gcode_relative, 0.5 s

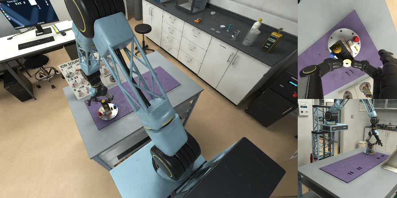R 660 86 125, 0 1 -100, 64 77 0, 19, tips 0 -23 158, 30 99 174, 0 20 159, -30 105 172. Base. Camera 0 159 913, 49 -36 -80, -59 -81 0

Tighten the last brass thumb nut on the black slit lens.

G91 G1 X0.3 Y0.2 Z0.5 A0.0 B0.0 C-1.6 S21.1
M100 (thumb) 0.0 -6.1 2.4
M100 (index) 0.0 3.5 -1.1
M100 (middle) 0.0 7.9 2.7
M100 (ring) 0.0 1.7 -1.1
